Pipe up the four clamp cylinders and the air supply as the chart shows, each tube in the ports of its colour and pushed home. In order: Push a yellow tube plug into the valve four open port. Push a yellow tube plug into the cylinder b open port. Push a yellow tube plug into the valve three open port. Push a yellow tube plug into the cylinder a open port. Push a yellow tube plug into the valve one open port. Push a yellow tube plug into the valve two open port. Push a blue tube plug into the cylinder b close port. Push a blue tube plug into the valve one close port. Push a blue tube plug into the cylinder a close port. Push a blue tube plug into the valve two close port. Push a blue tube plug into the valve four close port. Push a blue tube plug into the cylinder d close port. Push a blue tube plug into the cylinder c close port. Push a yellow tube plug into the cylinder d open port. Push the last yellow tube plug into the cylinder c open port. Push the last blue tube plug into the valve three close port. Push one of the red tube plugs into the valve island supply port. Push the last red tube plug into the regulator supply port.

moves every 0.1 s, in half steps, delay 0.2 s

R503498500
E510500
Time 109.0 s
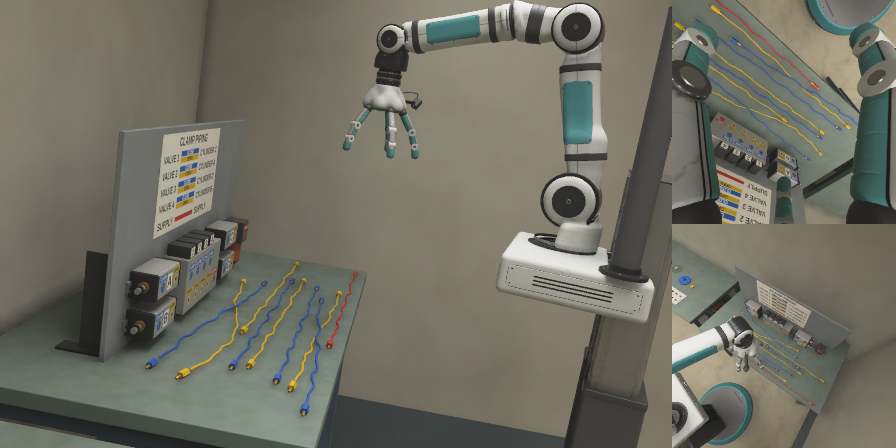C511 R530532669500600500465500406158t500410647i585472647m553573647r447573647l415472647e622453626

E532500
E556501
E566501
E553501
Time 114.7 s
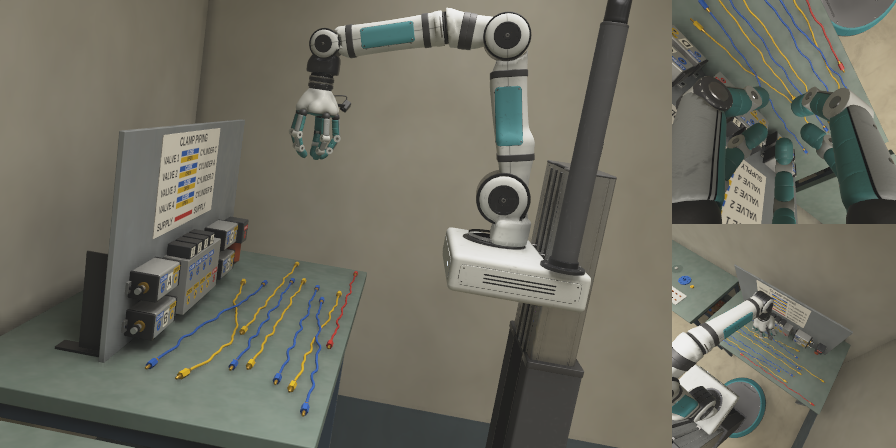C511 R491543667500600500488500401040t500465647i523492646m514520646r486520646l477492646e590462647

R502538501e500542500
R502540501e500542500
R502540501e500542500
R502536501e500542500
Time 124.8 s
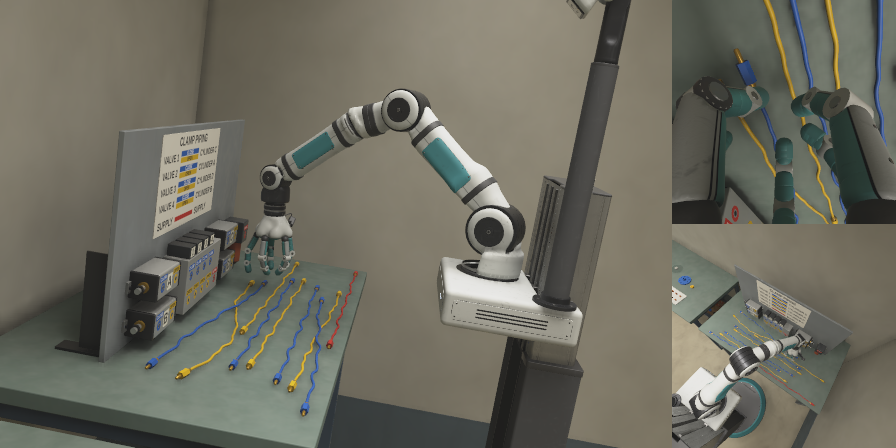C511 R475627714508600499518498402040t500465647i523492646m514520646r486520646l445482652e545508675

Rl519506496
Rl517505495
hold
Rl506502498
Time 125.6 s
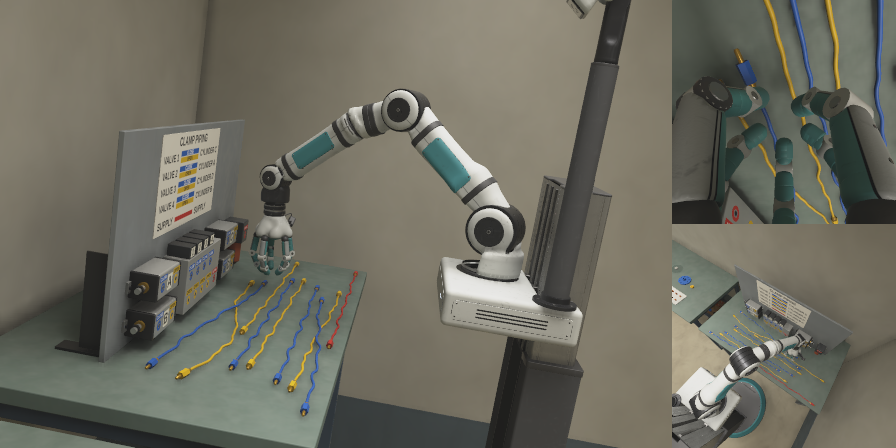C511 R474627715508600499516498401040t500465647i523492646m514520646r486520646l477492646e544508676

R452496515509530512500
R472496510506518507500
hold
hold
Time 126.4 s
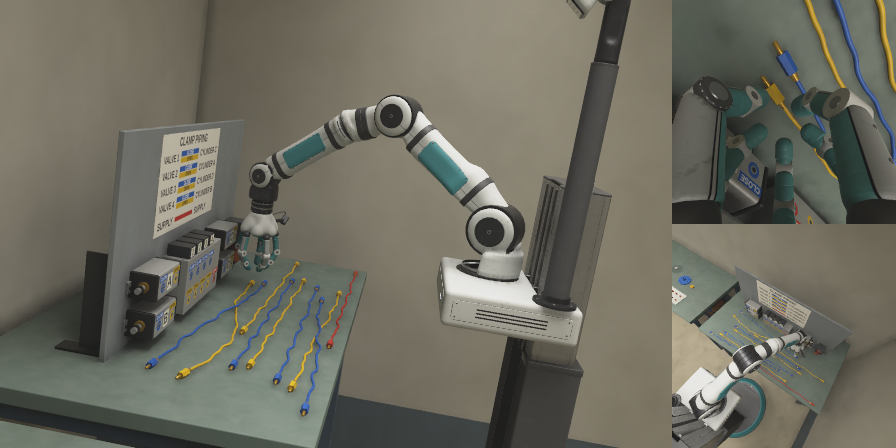C511 R463627718500600505493505400040t500465647i523492646m514520646r486520646l477492646e541512676

R495544504500510500500
R495548504500510500500
R497538503500506500500
R500528500
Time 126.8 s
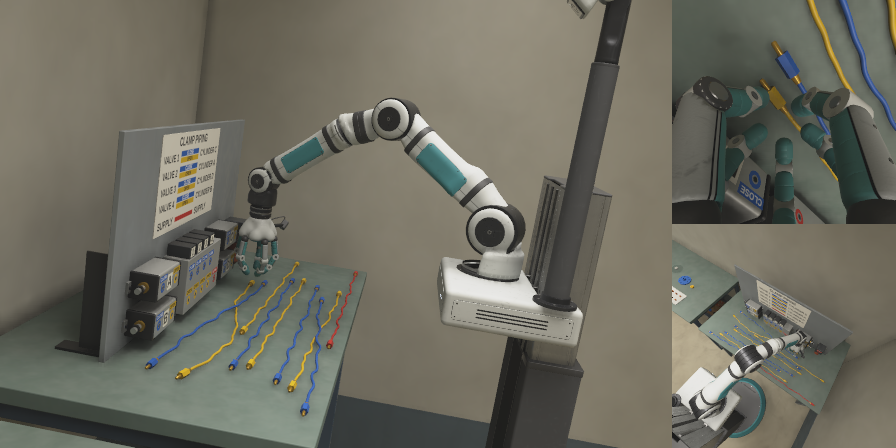C511 R462633718501600505489505401040t500465647i523492646m514520646r486520646l477492646e538516677

R502520499
R502512499
R502510499500502500500
Rt500501500
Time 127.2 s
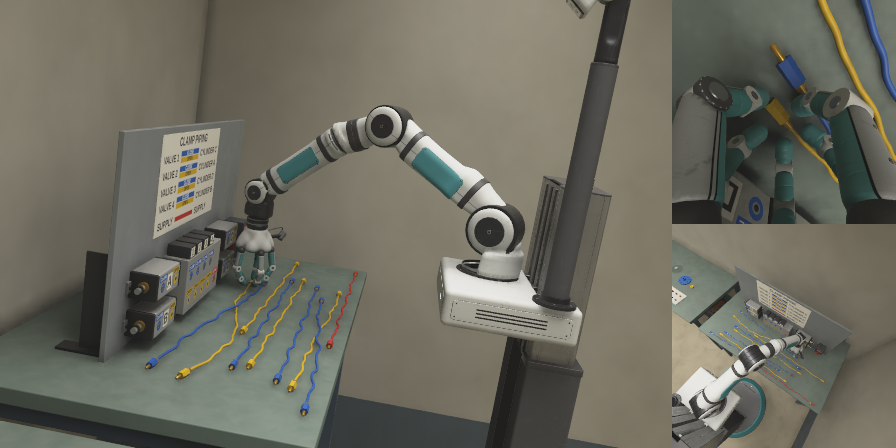C511 R462639719501600505487505401040t500465647i523492646m514520646r486520646l477492646e537519678

Rt500502500
hold
Rt500503499
hold
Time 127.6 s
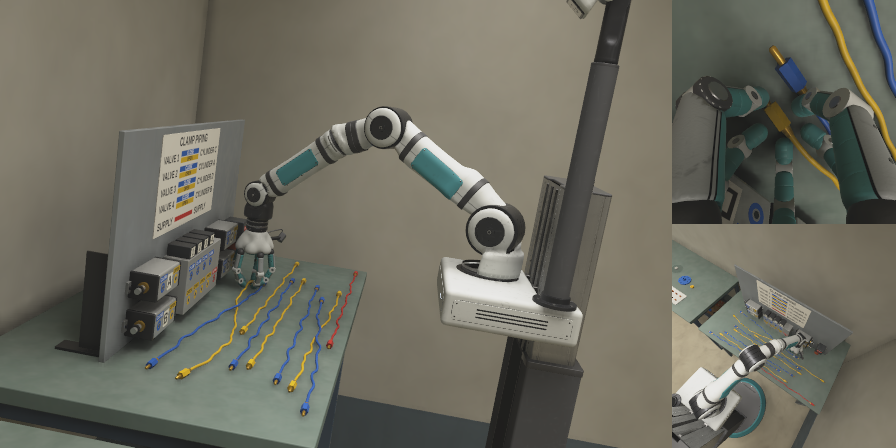C511 R462640719501600505486505401040t500466647i523492646m514520646r486520646l477492646e536519678

Rt500501499i496501500m498497500r502497500l504501500
Rt500499500
Rt500498501m498497500r502497500l504501500
Rt500497501i496502500m498497500r502497500l504501500
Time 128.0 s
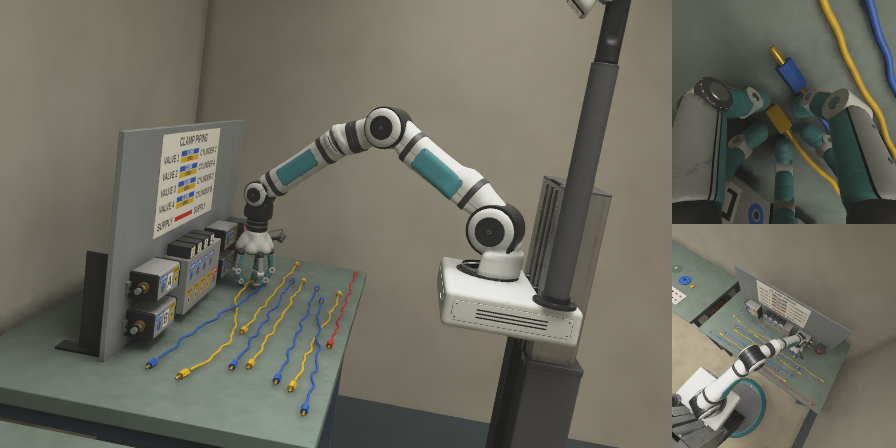C511 R462640719501600505486505401036t500467646i520493646m513518647r487518646l480493646e536519678

Rt500497502i497501500m498497500r502497500
Rt500497502m498497500r502497500
Rm498497500r502497500
Rm498497500r502497500
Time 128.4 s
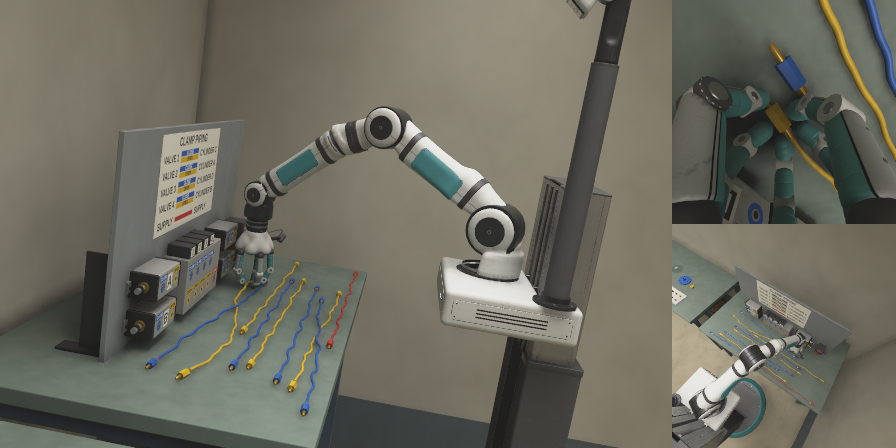C511 R461640719501600505486505401031t500466647i517494646m510514647r490514647l483494646e536519678

Rm498497500r502497500
Rt500498500
hold
Rt500499499m499498499
Rm498498499
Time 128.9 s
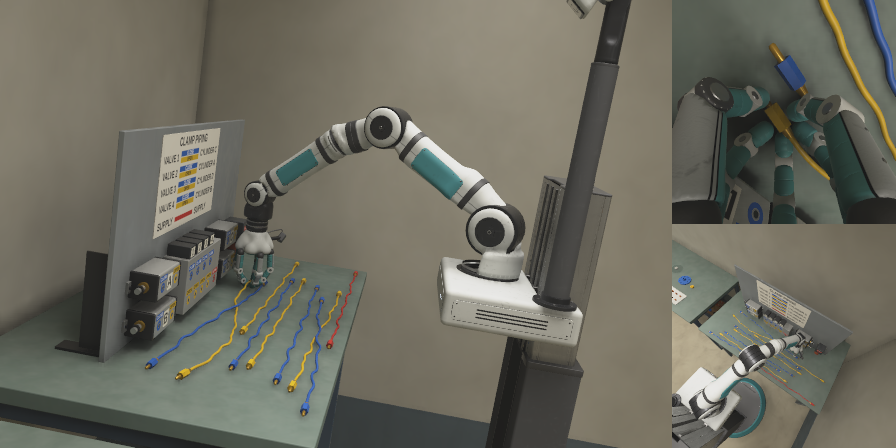C511 R461640719501600505486505401027t500465647i517494646m509512647r491512647l483494646e536519678

R504502499502500499500t500502500i499501500m499499499r502498499l501501500
R503500497522500498500t500503501i496502500m499500500r503496500l504502500
R502496493544500494500t500499501r501500500
R501494487556500491500i495501500l505502500
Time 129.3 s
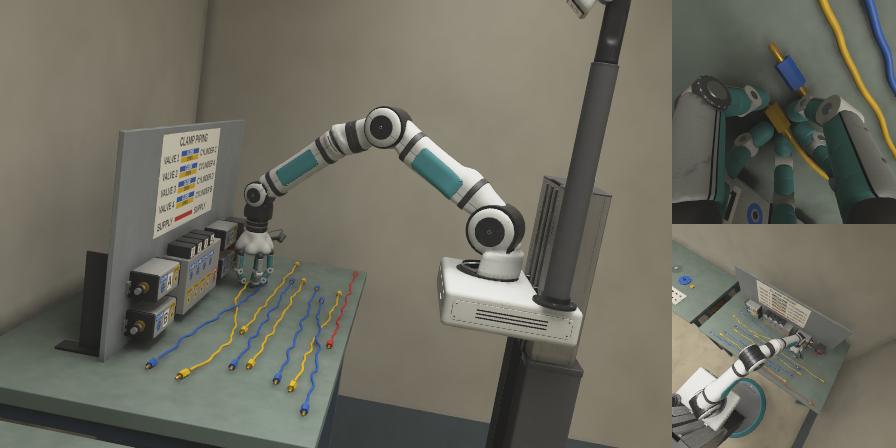C511 R462639719502599516486516402024t500467647i516495647m508511646r492510647l485495647e536518676

R501494487560500492500i499500500r499502500l505501500
R499490490558498492500t500503499i497501498m499498499r502497499l503501498
R500488492552498494500t500509497i490503494m494492495r506491495l509503494
R500490494532500497500t500513495i484505490m490487490r510486490l515505489
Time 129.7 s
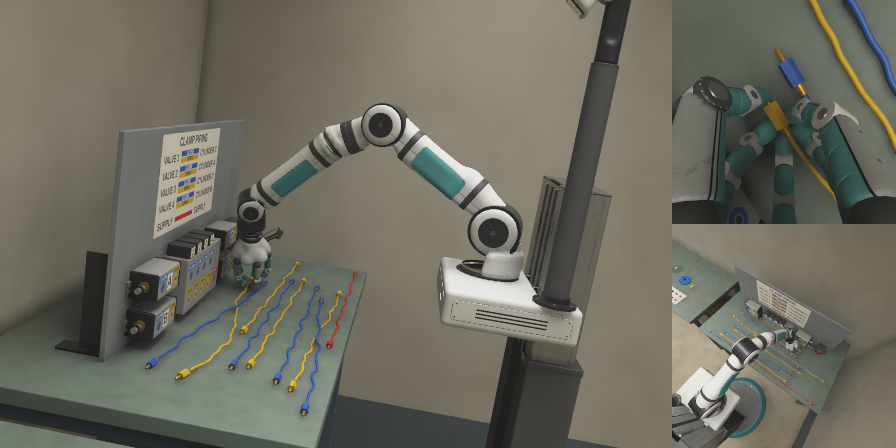C511 R462638718507586550488551415025t500465647i514496647m508511647r492511647l487496648e532518665

Rt500512495i482505489m490486489r510486489l517505489
Rt500508497
R502498501502500499500t500505499i484506490m492490492r509489491
Ri485506490
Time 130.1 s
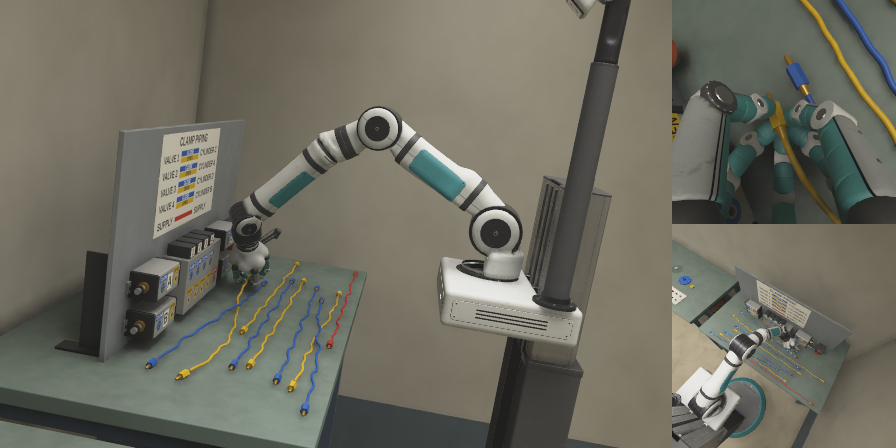C511 R462637717508578562489562423012t500475643i511496645m505506643r495505644l490496645e530520661

Ri485505490
R500496500t500508496i481506487m490487489r511486488l518507487
R499488498512500499500t500518490i470510475m483477477r518477476l530511475
R499480496524500496500t500525484i463512463m478471465r523471464l537514463
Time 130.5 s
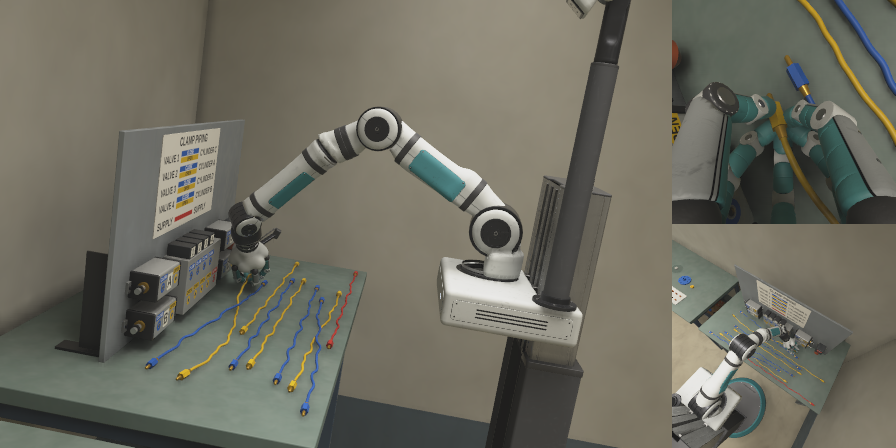C511 R461637717509578563489563423011t500475644i511496645m505506643r495505644l490495645e530520661

R501476496522500496500i463513462
R501474498514500498500t500521486i463513462
R502476501t500521487i463513463
R502480501
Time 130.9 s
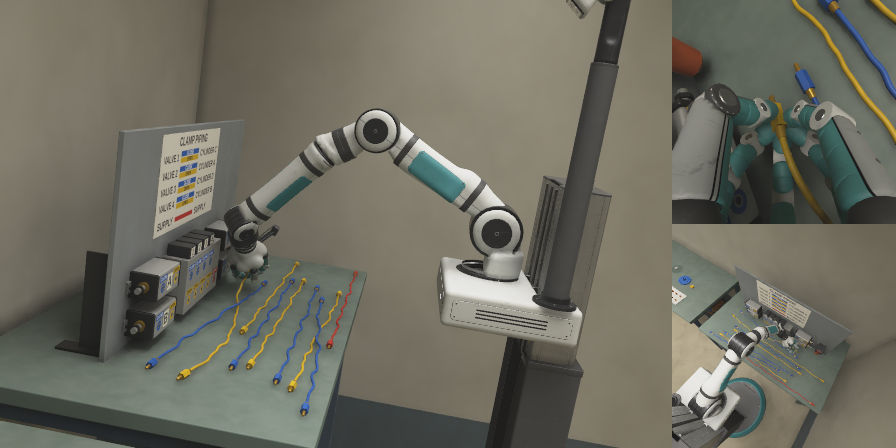C511 R461632717510568573491574433007t500478642i510496644m505505643r495504643l490496644e529520658

R502488501i463513462
hold
hold
R502498501
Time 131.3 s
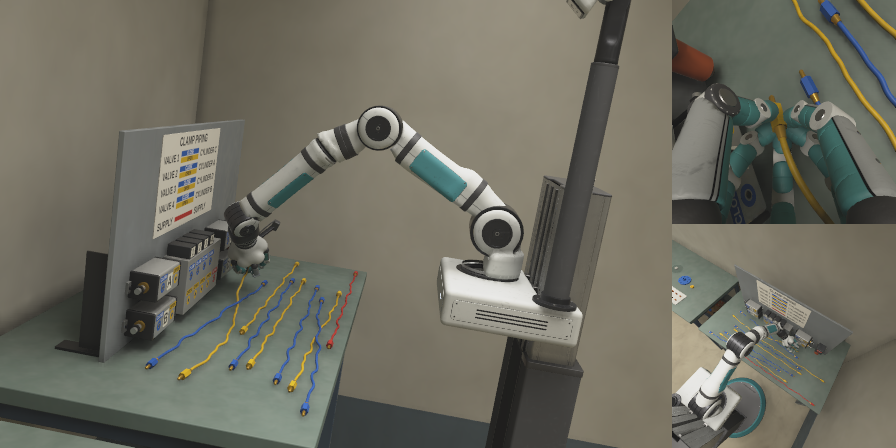C511 R461630717510567573491574433007t500478642i510497644m505505643r495504643l490496644e530519658

R506492500
R515476496496496501500
R526458489488488501500
R534448478476476502500t500520488i463513461
R535450468468464505500
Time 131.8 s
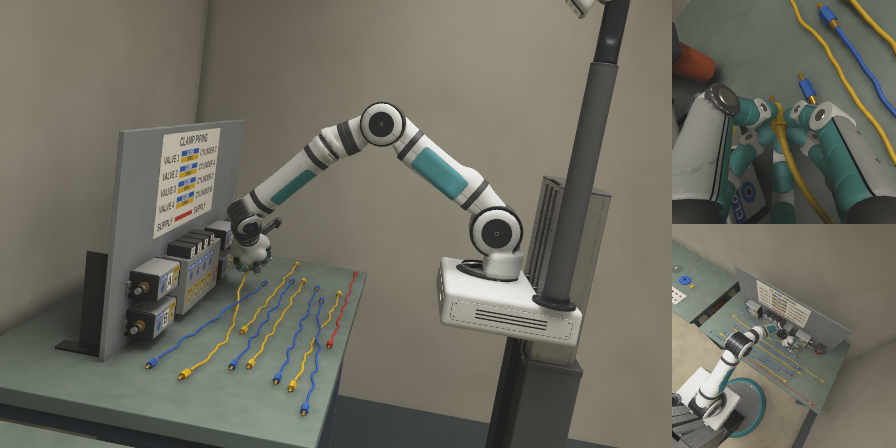C511 R464624715505572569495570428007t500478642i510497644m505505643r495504643l490496644e534513657

R532456458465454509500i463512463
R526464451464450512500
R522474444467446517500
R518482443474448519500
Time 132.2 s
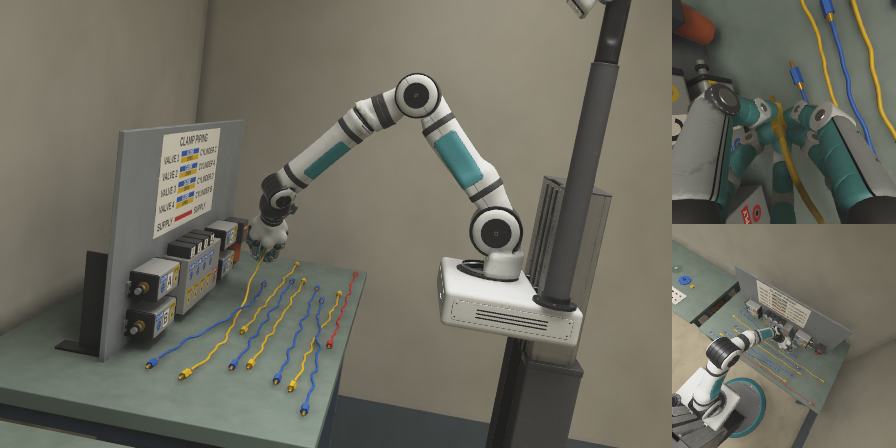C511 R469616706483585550515553416007t500478643i510496644m505504643r495503643l490495644e553494657

R512490451482456519500
R506496461487464520500
R504498462489466520500
R504500453495460526500
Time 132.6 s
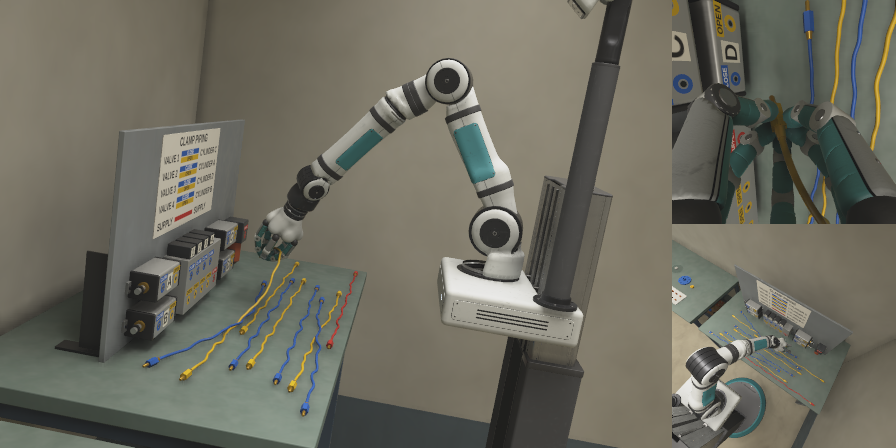C511 R471614694457586528536545418007t500478643i510496644m505504643r495503643l490495644e566487656

R501506444499454534500t500520488i463513461
R498516438503456534500
R491520444509460535500
R484528448516464537500
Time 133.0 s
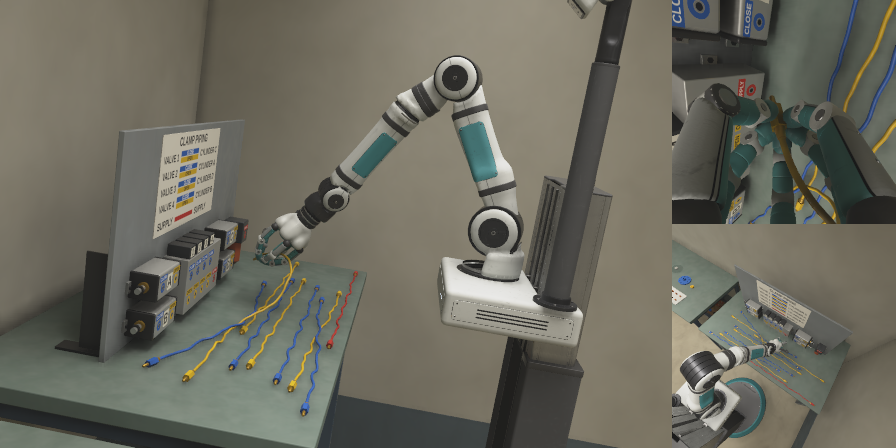C511 R470615683434574510549553431007t500478643i510496644m505504643r495503643l490495644e568486657

R474540449525464539500
R465552454529468540500
R457560464531476537500
R458562476526484528500t500519489i462513460
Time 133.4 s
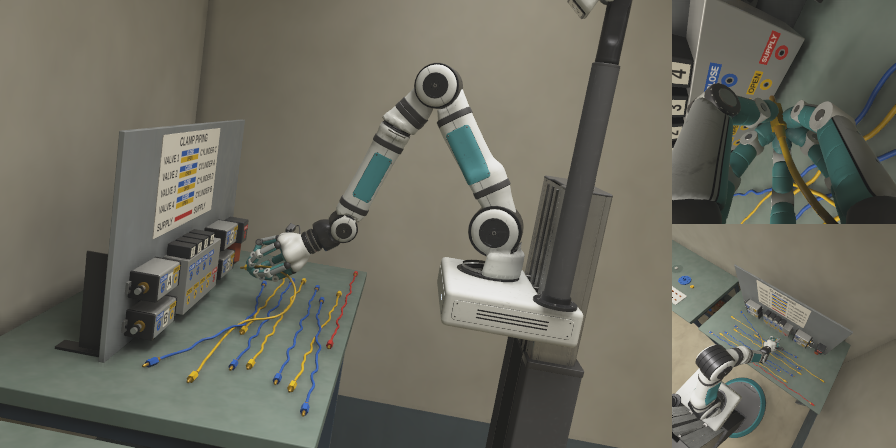C511 R463622672415552501546577456007t500478643i510496644m505504643r495503643l490495644e554495660

R461556488516490514500t500523485i463513463m478472466r523472464l537514463
R472540497506496507500
R487520499
hold
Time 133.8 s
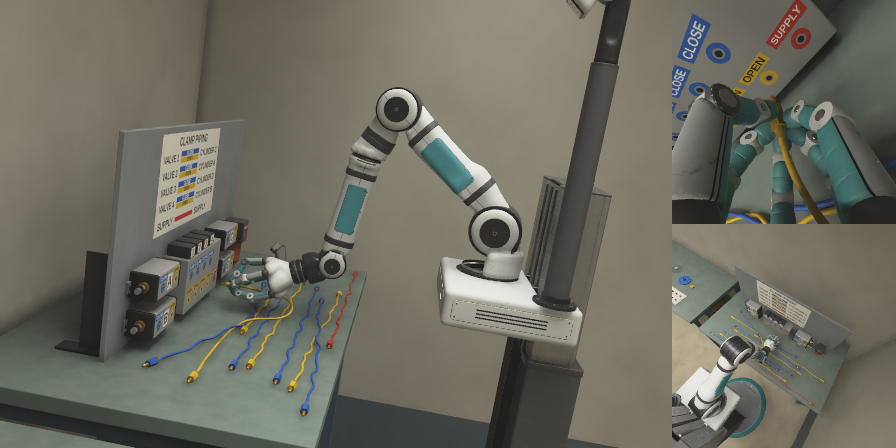C511 R455633669408540500538587470007t500478643i510496644m505504643r495503643l490495644e538509662

hold
hold
hold
R486496504509500502500
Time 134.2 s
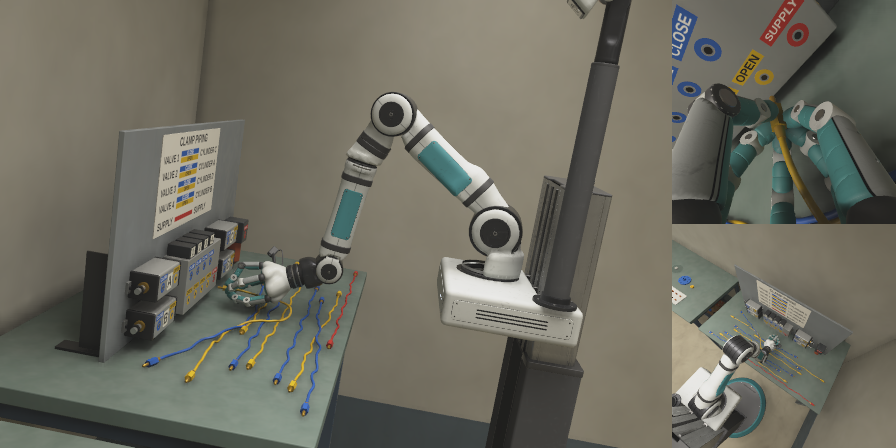C511 R454634668408540500538588470007t500478643i510496644m505504643r495503643l490495644e537510662

R473492507515498502500
R471492506513500503500
R479494506
R486496504502500501500
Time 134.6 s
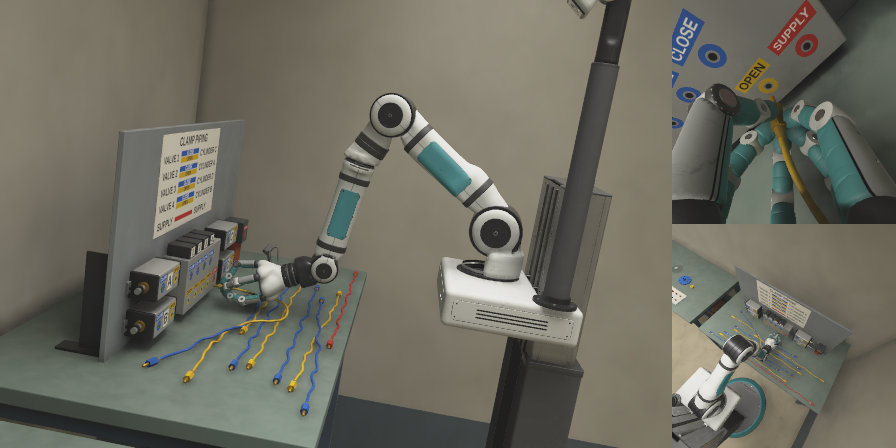C511 R450633669408538503537590477007t500478643i510496644m505504643r495503643l490495644e536511661

R494500502
R494500502
R492498502
hold
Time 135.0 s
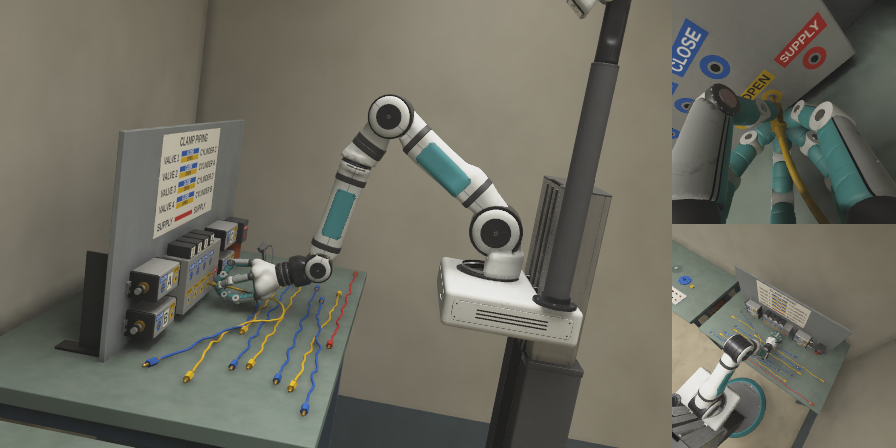C511 R447633670408538503536591478007t500478643i510496644m505504643r495503643l490495644e535512661

hold
R494498502
R488498503
R485498504
R485498504
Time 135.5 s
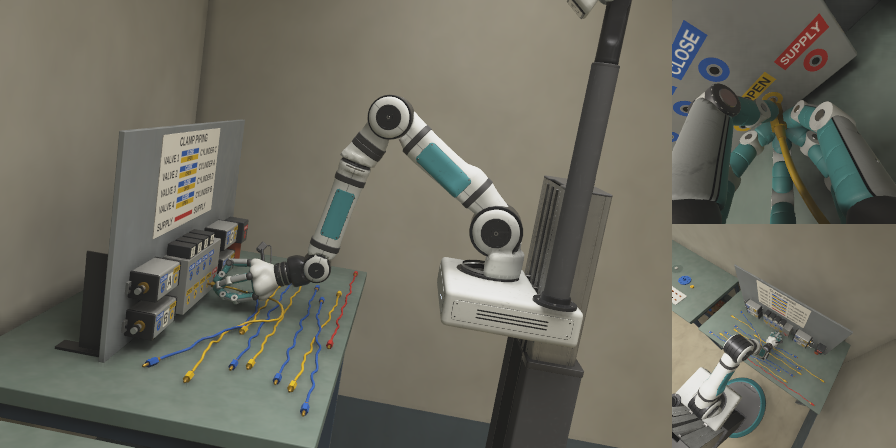C511 R446633670408538503536591478007t500478642i510497644m505505643r495503643l490495644e535513661

R483496505
R478496504
R474498505m478471465
R478498504
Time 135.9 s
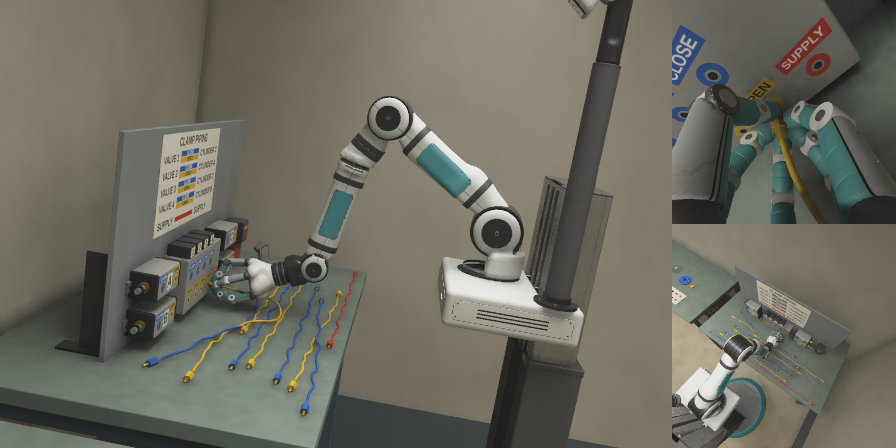C511 R444633670408538503536591478007t500479642i510497644m505505643r496504643l490496644e535513661

R478498504
hold
hold
R485498504t500521487i463511464m479471466r522472465l537513464
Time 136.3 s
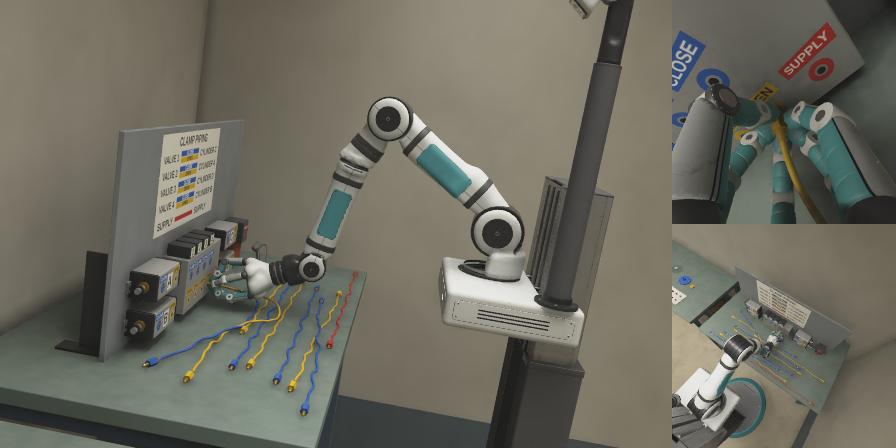C511 R443633670408538503536591478006t500480641i509498644m505505643r496504643l490496644e534514661

R488498503t500514493i474508477m485480479r516481478l527509477
R490498503t500501501i498500495m500501496r500502496l502501495
R492498502t500492505i517494502m512517503r488518503l483495502
Rt500490505i518493503m514519504r487519504l482494503
R496500501t500488505i516494503m514520504l484495503
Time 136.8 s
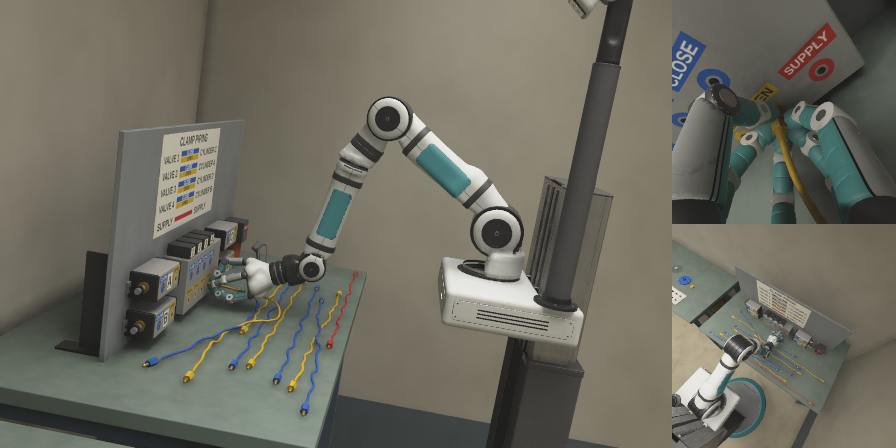C511 R443633670407538503536591478011t500479642i511497643m506508642r494507642l489497644e535513661

Rt500487506m510514503
Rt500485506m507510501l497499500
Rt500483507i502499501m506510501
R499500502t500482507
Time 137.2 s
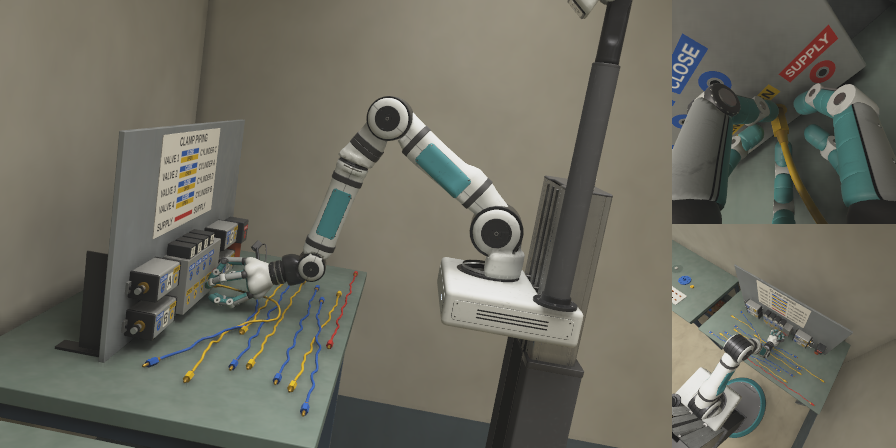C511 R443633670408538503536591478038t500478643i528491646m518523646r482524647l472491646e535513661

R504496501t500480508m504510502
R513494501t500479507
R523492500t500480506i499500500
R529482500t500484504m501507502
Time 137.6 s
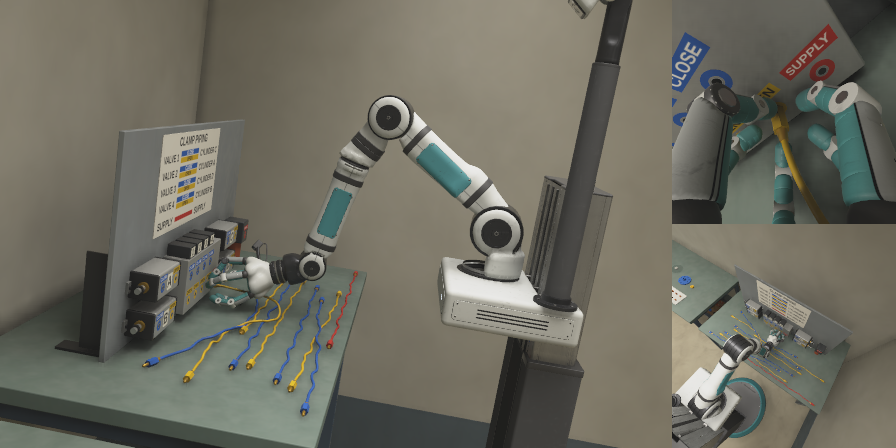C511 R445632670408538503537590479044t500473646i530490647m521525646r482524647l471491646e536512660

R535468501
R538450502t500508498m498498500
R538438504t500513496m497493499
R540430495496500501500t500512497m496493499
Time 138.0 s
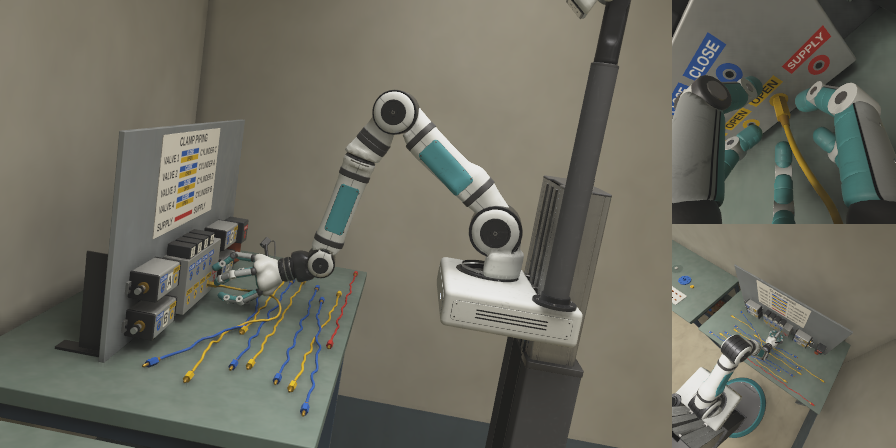C511 R451627670408538503537591478060t500455651i529491647m522533648r482524647l471491646e541505660

R545422482490502501500t500507498m497495499
R542424457468510496500t500503499
R534434435439518490500
R523448423424526486500
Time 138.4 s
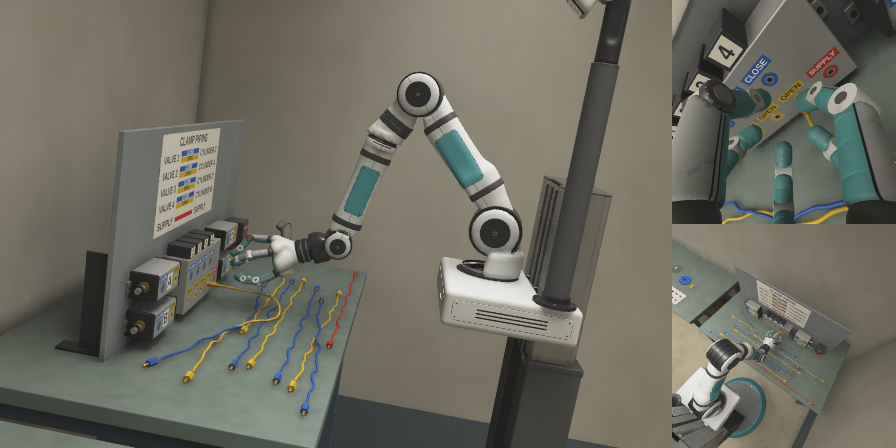C511 R460612667408538502536589472046t500469647i529490647m518526647r482524647l471491646e557492655

R514462424421530482500
R509472425422532480500
R505476428423534477500
R503480429425536477500
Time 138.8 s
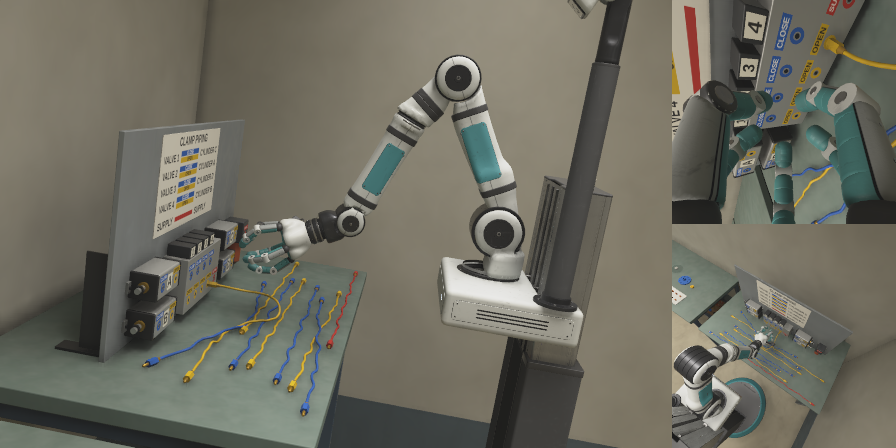C511 R464602651412548497533555423045t500470647i529490647m518525647r482524647l471491646e571484647

R502484431427540476500
R499486434429544474500
R500490438432544473500
R499492442439544473500
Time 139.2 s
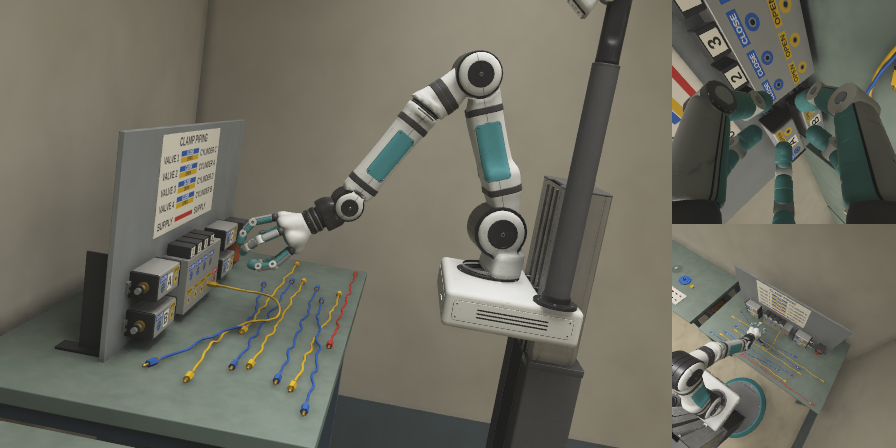C511 R464599635420559491511501401045t500470647i529490647m518525647r482524647l471491646e578481643

R498494449445544474500
R497496451449544474500
R496496447449550472500
R494496441446554471500
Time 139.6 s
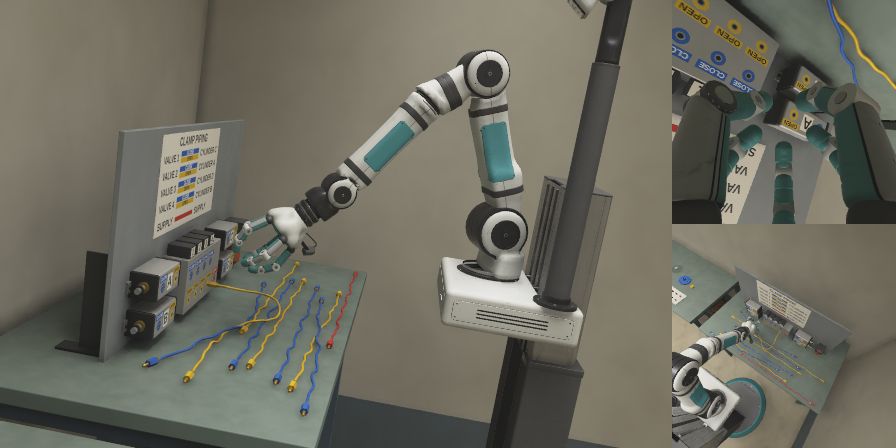C511 R464598621431571488470456415045t500470647i529490647m518525647r482524647l471491646e578481640

R496498447456550475500
R499500459467540478500
R501500465472536481500
R498500463469540479500
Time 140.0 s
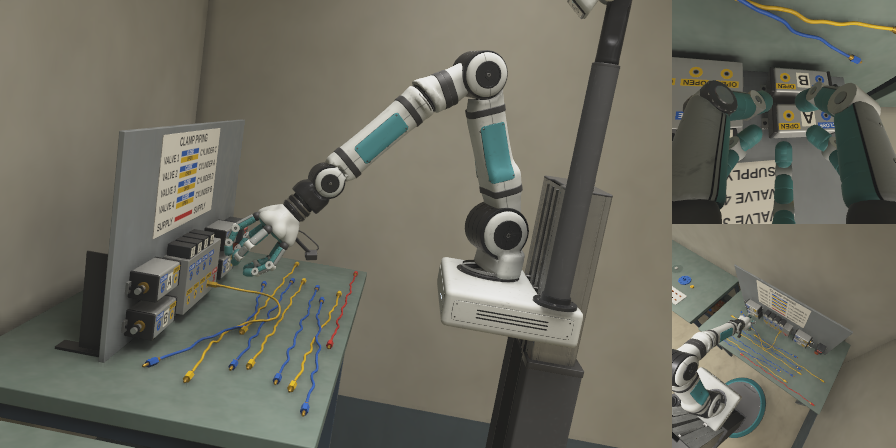C511 R463598612440579487438443446045t500470647i529490647m518525647r482524647l471491646e576482638

R496502455466550476500
R493502450465558472500
R491504444465564470500
R492506442466568468500
